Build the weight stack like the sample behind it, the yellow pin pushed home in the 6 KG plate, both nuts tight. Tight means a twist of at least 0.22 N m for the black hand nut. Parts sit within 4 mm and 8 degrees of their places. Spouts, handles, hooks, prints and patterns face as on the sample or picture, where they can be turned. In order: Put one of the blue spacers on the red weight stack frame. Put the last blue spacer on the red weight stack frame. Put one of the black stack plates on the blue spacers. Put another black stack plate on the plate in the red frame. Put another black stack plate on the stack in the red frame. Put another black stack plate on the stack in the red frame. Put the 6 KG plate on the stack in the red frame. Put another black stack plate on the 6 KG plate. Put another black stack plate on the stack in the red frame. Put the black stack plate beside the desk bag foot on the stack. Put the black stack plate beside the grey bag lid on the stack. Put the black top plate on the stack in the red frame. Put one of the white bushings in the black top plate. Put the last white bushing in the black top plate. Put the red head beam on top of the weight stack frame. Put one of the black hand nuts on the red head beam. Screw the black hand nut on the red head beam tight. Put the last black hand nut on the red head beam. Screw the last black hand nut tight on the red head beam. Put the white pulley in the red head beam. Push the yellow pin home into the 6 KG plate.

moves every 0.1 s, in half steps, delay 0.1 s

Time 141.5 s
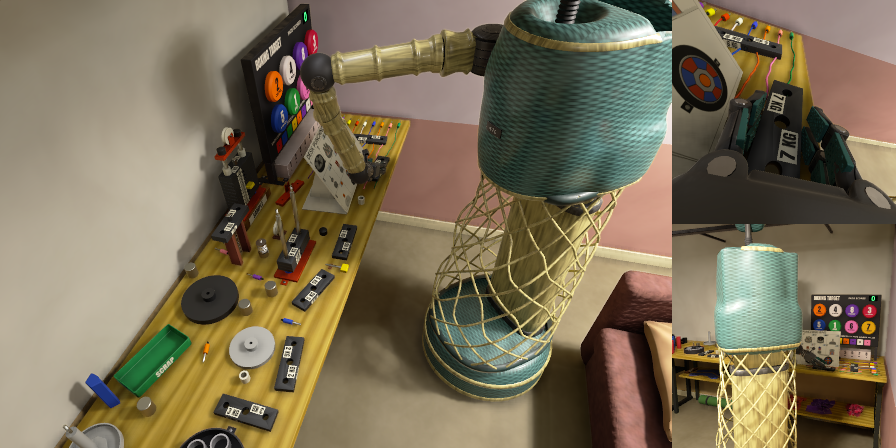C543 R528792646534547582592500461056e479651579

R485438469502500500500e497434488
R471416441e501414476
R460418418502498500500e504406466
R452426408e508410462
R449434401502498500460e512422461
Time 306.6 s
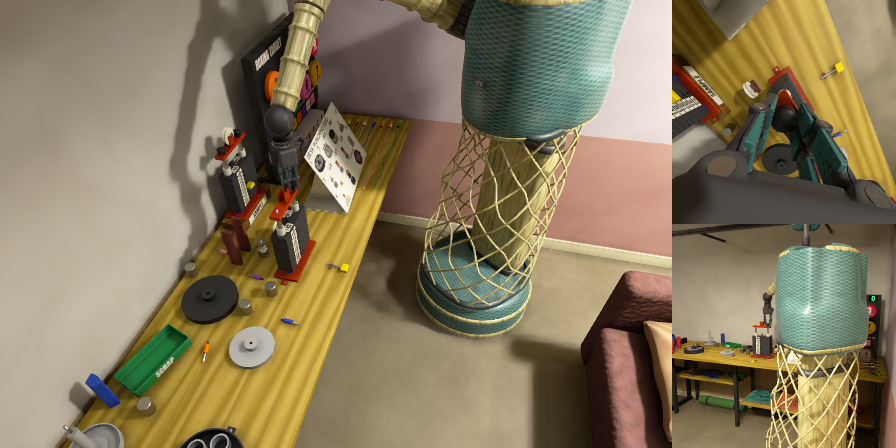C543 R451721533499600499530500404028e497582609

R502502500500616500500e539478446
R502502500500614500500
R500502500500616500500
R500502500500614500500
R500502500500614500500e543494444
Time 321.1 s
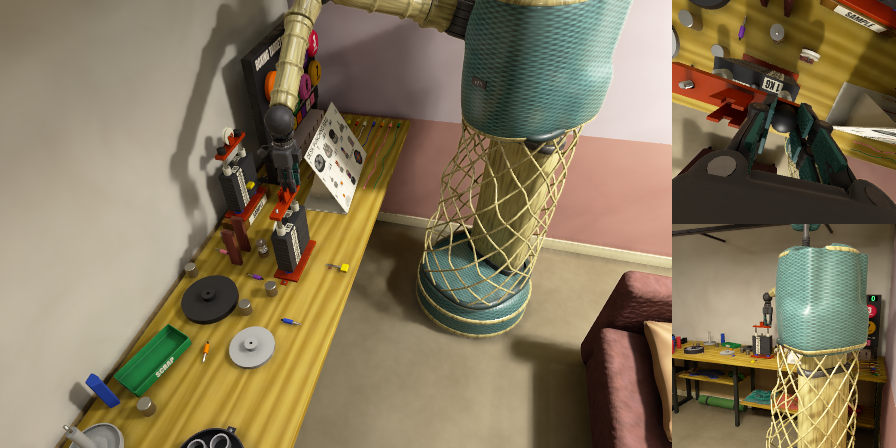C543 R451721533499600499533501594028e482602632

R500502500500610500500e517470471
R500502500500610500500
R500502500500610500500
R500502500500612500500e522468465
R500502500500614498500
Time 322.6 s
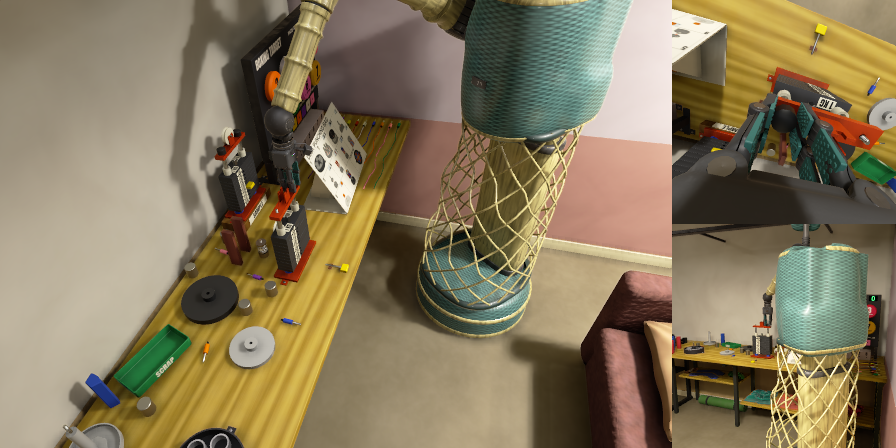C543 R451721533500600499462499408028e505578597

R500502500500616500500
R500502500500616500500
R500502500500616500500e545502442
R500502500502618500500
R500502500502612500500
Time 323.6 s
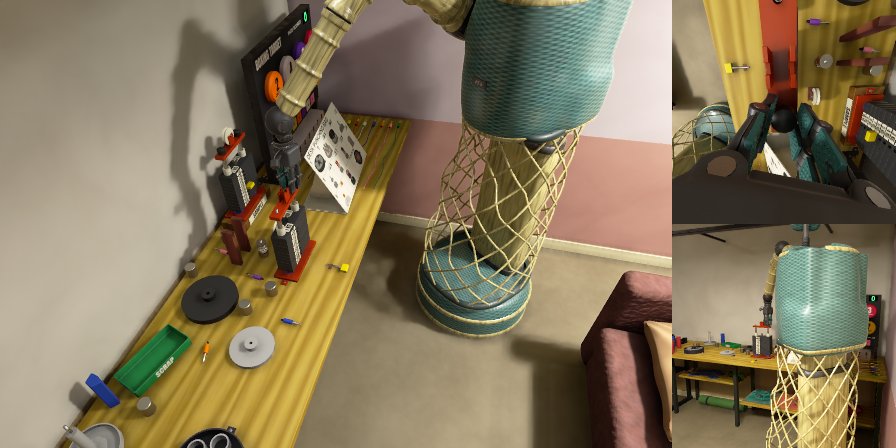C543 R451721534499600499420500561028e525577571

R500502500500498500512
R500500500502494500500
R500500500502476500500
R500500500500452500500
R500500500500424498500
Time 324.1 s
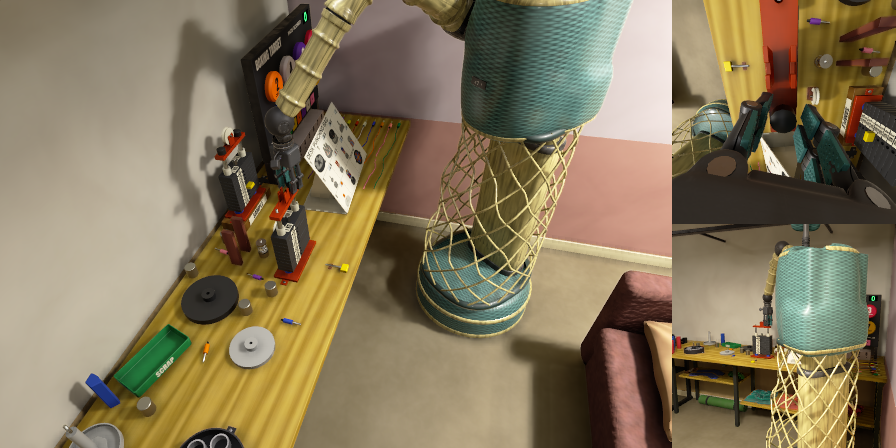C543 R451721533499600500416499555040e525577571

R502500500500402498500
R500500500500394500500
R500498500498392500500e455496558
R500498500498392500500
R500498500500392500500e453504560
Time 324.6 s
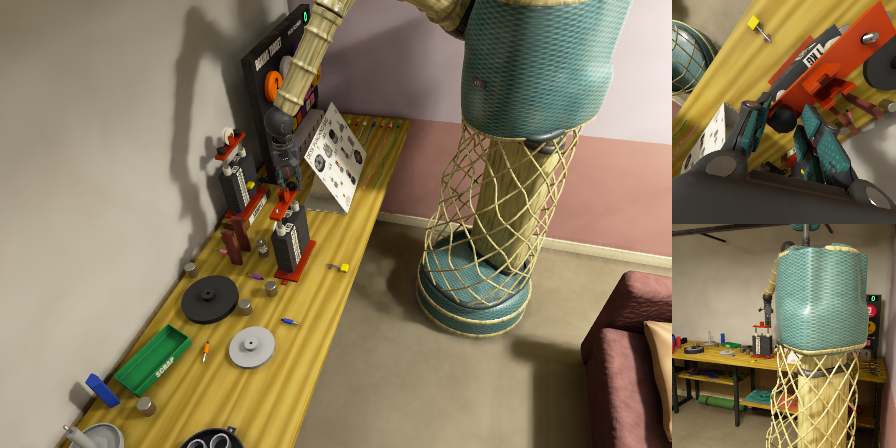C543 R451721533500600500404499471040e515576583

R502500500500392500500
R500500500500392500500
R500500500500392500500
R500498500500392500500e457520558
R500500500500392500500
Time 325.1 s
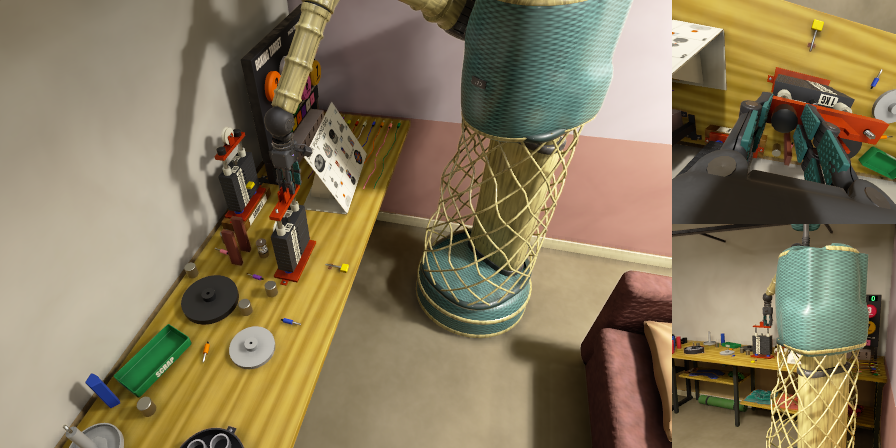C543 R451721533499600500474499403040e504578598

R500500502500392500500
R502500500500390500500
R502500498500392500500e461532554
R502500498500392500500
R500500502500392498500
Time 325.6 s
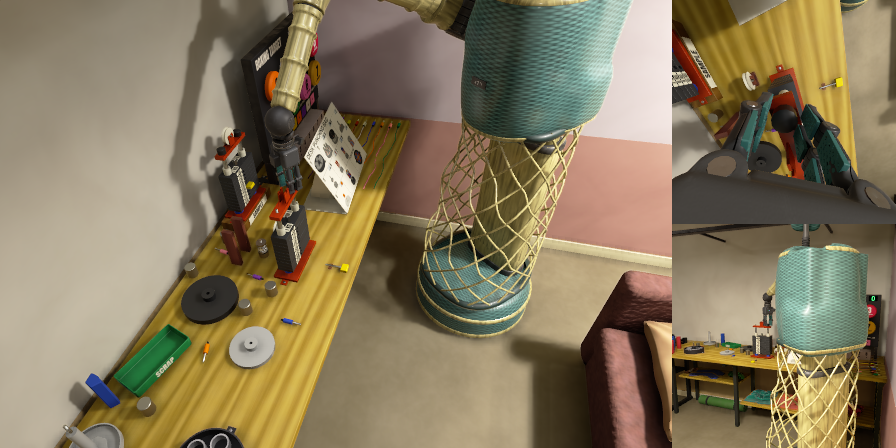C543 R451721533499600500569500428040e494585613

R500500500500392498500
R502500498500392500500e472536541
R502500498500392500500
R500500500500396500500
R500500500498414500500e483528529
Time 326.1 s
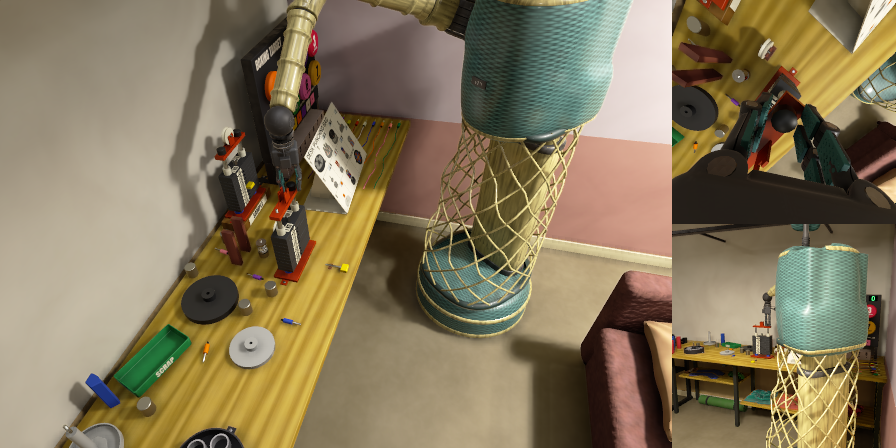C543 R451721533499600500598501521040e486594624

R502500500498438500460
R502500500500466500500
hold
R502498498
hold
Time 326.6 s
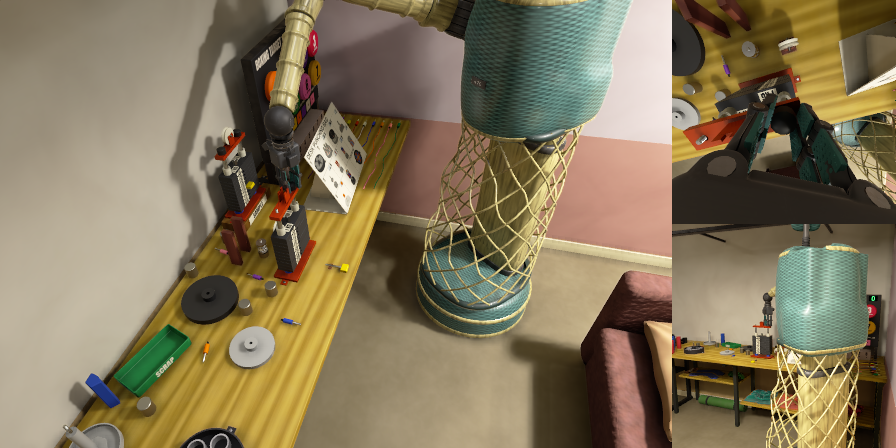C543 R450721533499600499576501565029e484598629

hold
R502500498500524500500
R502500498500552500500e507488486
R502500498500580500500
R502500498500600500500
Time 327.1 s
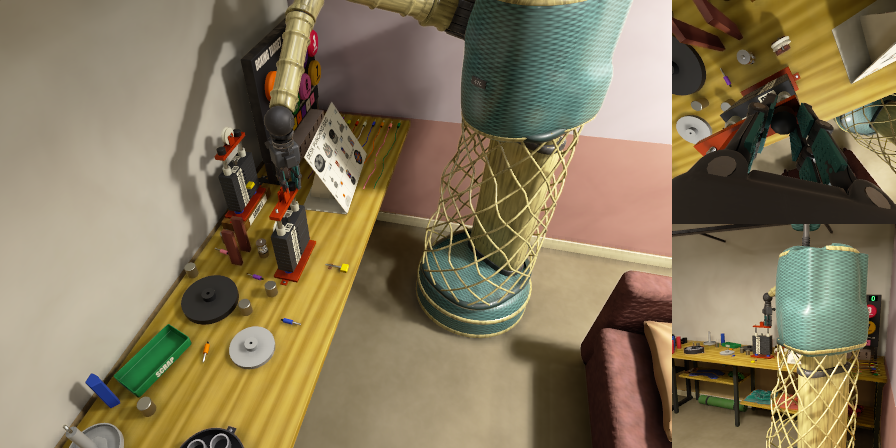C543 R451721534500600499590501543029e485597627

R500500498500610500500e524468463
R500500498500614500500
R500500498500614500500e528466457
R498500498500614500500
R498500498500614500500
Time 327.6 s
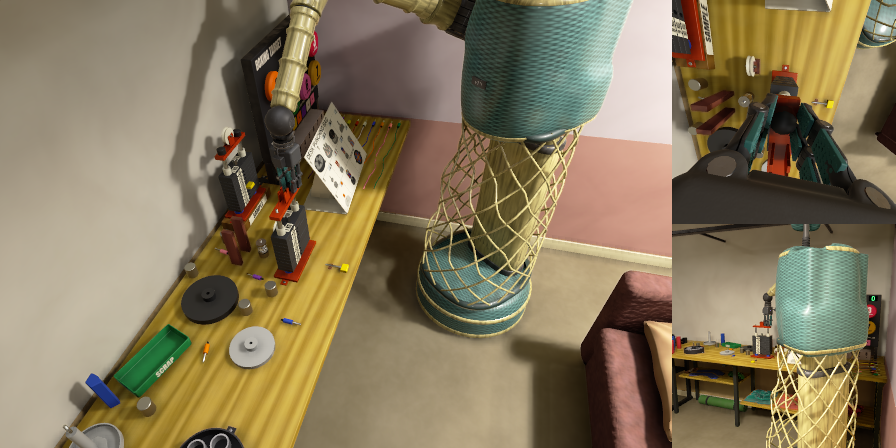C543 R451721534499600499583500445029e491588617

R498500498500614500500e532474451
R498500498500614500500
R496500500500614500500
R496500500500612500500
R496500502500614500500e539482446
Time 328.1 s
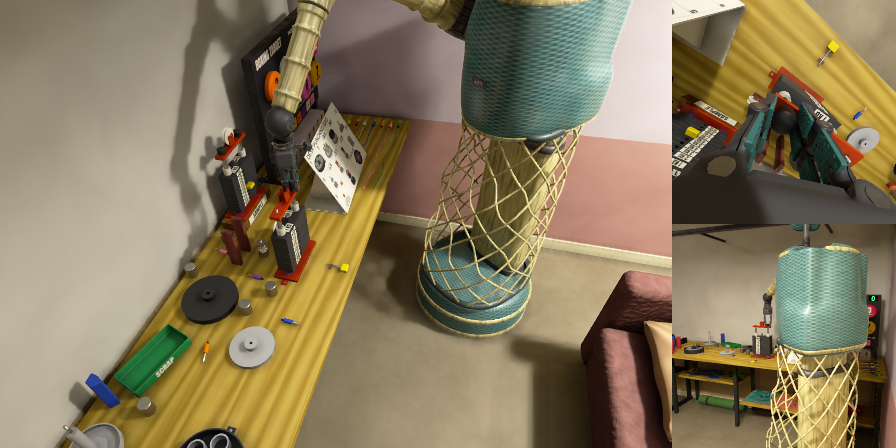C543 R451722533500600499494499400029e500580603

R496500502500614500500
R496500504502614500500e543488444
R496500504502614500500
R496500504502610500500
R498500504502592502500
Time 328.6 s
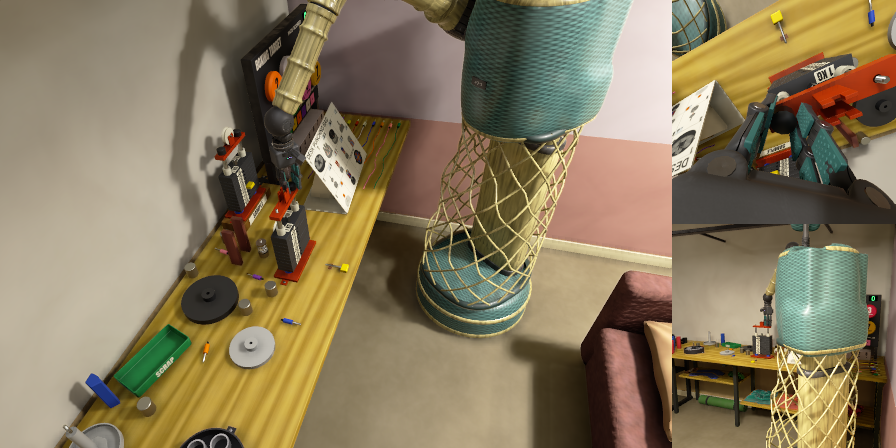C543 R451722533500600498411500455029e511576589

R498500504504570502500e530500459
R498500504504544500500
R500500502
hold
R500500500500504500500
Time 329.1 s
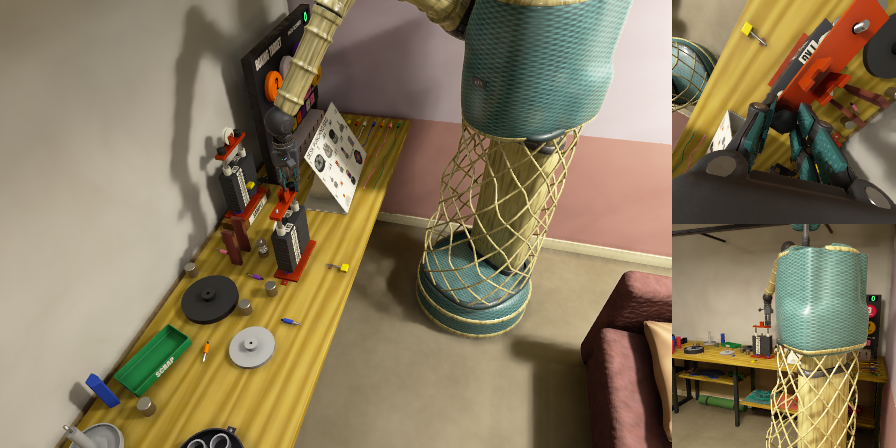C543 R451722533499600499400499493028e516576582

hold
hold
R500500500500504500514
hold
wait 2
R500498500
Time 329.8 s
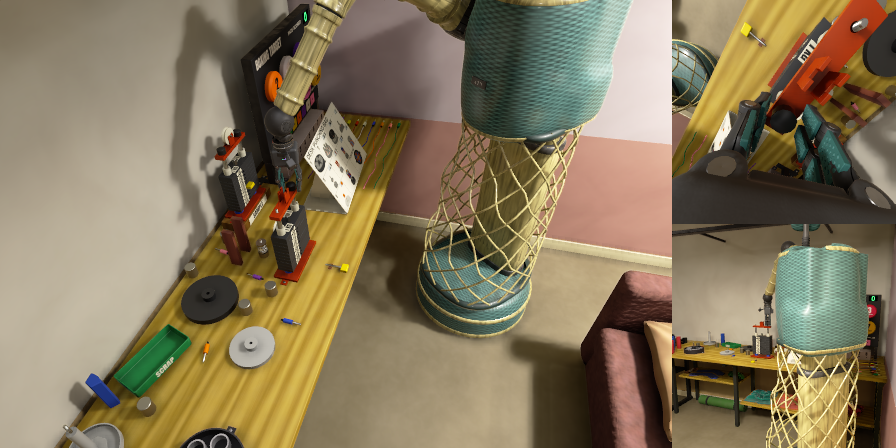C543 R451722533499600499400499495042e517576581

R502484500
R504466502
R516446503
R532436504
R556452503
